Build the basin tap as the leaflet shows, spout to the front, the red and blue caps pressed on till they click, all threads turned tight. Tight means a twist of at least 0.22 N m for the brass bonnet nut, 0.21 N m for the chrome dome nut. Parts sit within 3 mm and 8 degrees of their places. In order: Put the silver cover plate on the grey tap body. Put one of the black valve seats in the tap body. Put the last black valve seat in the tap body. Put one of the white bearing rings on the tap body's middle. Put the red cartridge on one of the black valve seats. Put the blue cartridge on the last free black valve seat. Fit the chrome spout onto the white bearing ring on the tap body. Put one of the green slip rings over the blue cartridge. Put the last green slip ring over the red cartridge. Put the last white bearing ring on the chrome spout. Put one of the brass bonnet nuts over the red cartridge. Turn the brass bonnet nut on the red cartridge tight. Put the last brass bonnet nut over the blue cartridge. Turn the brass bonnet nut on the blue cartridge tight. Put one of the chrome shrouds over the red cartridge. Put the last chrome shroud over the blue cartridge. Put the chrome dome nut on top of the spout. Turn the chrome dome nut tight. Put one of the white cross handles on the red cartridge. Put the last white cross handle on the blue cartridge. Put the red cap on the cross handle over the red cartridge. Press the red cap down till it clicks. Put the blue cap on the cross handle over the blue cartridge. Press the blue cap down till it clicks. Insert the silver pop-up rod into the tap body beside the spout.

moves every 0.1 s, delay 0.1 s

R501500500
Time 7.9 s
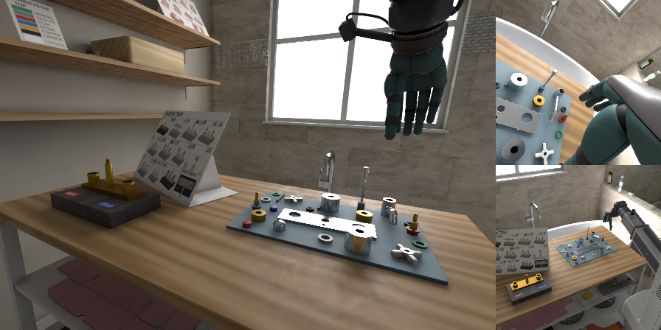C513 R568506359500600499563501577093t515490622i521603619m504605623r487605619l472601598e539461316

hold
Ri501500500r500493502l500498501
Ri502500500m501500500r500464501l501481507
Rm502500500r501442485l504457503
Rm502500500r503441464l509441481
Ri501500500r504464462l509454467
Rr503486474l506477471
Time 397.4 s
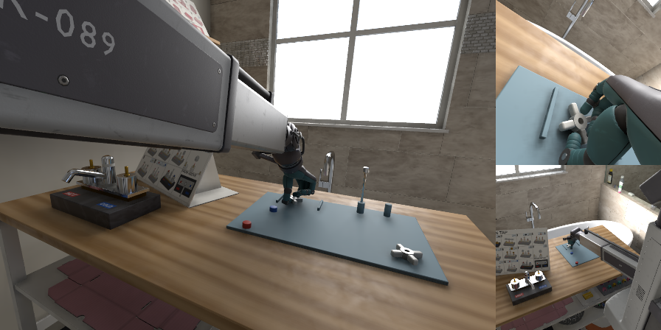C513 R538566421499600500566500575014t517525604i517571605m507537586r491531578l482532570e513511375

hold
Rt500501500i500498500
Rt500505500i500495500
hold
Ri500495499
Rt500502500i501495499
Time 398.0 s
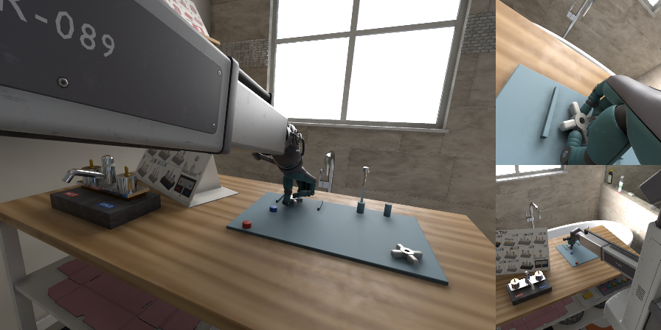C513 R538567421499600500566500575008t517529604i518567605m507537586r491531578l482532570e513511375

Rt500502500i501495499
Rt500498500i500499500
Rt500501499i500498499m500499498r500500497l501500498
Rt501503498i501497498m500498496r500499496l502499496
R501496500m500498496r500499496
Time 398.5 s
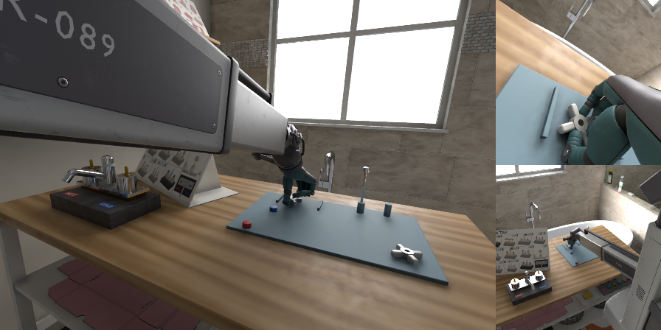C513 R538567421499600500566500575006t517529604i518564605m507536585r491531577l482532569e513511375

R500491500t501505498i501495498m500498496r500499496l502499496
R495483499500501500500m500498496r500499496l501499496
R489474499499502500500t499504498m500499496r500499496l501499496
R480464499499503500500m500499496r500499496l501499496
R473458499500504500500m500499496r500499496l501500497
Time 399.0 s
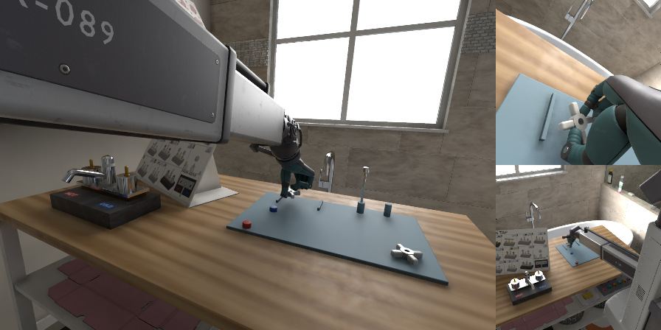C513 R536559421499600500567501574003t518530604i519564605m507533579r492529572l483530563e511505375

R471456499500504500500m500499496r500499496l501500498
R471456499500504500500m500499496r500499496l500501498
R470456499500505500500m500499496r500499496
R471456499500505500500
R471456499500504501500m500500497r500500497l500501499
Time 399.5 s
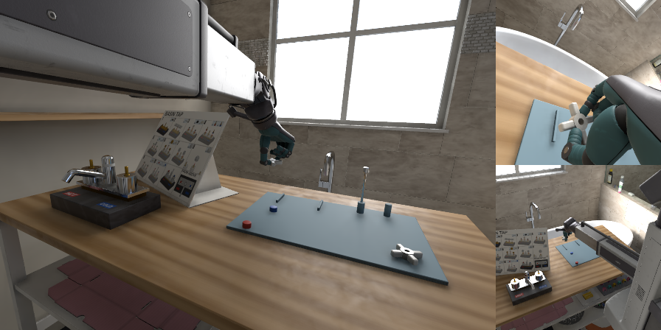C513 R518533421500600500574500567002t518531604i518564605m507532572r492528567l483531558e492480375

R471456499500504501500
R471456499499505500500
R470457499499505500500
R466460499500504501500m500501500r500501498
R462465499500504501500
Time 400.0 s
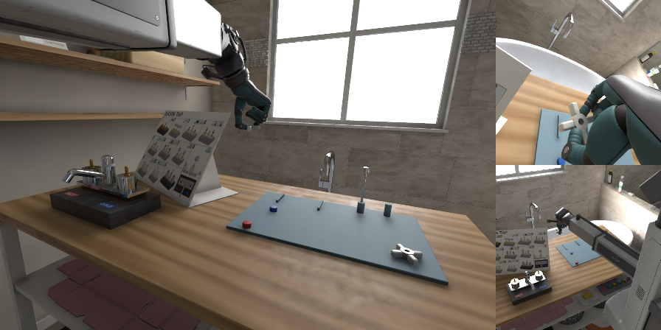C513 R501509421500600500580500560002t518531604i518564605m507532570r492528565l483531557e475460376

R457474499500505500500
R452483498500505500500
R450492498499505500500
R448497498499504501500
R447500499500504501500
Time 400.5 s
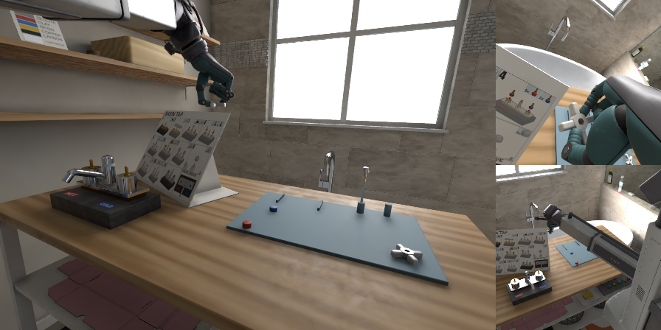C513 R475499421500600500585500553003t518531604i518564605m507533570r492529564l483531556e451453378

R448500498500504500500
R448500498500505500500
R448501498499505501500
R448506499499504501500
R449511499500504501500
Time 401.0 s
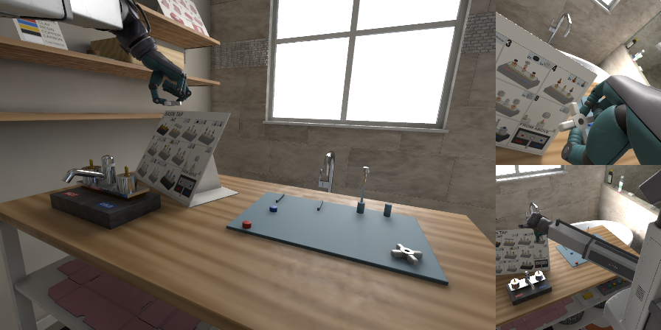C513 R445499420500600500589500545003t518531604i518564605m507533570r492529564l483531556e424454380

R452518498500505501500
R455524498500505501500
R457529499499504500500
R458532499499504500500
R459532499500504501500
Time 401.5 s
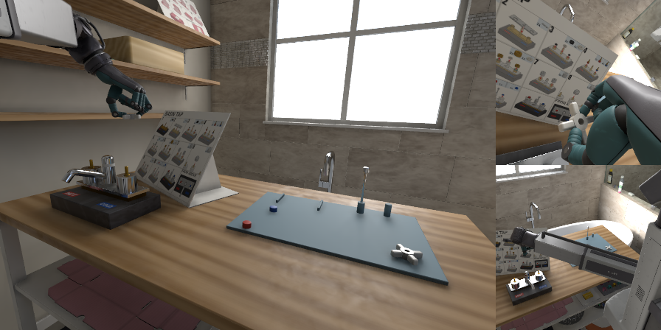C513 R419512420501600500593499537003t518531604i518564605m507533570r492529564l483531556e401466382

R459532499500504501500
R458532498500505501500
R460532498500505501500
R469529499
R479525500499502500500
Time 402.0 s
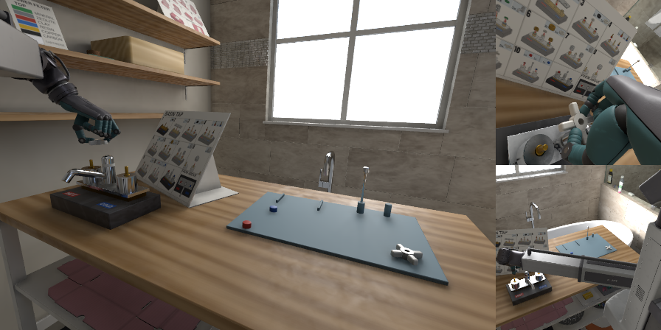C513 R396530419501600500596499529003t518531604i518564605m507533570r492529564l483531556e381480384

R490514500
R498505500500500501500
hold
hold
hold
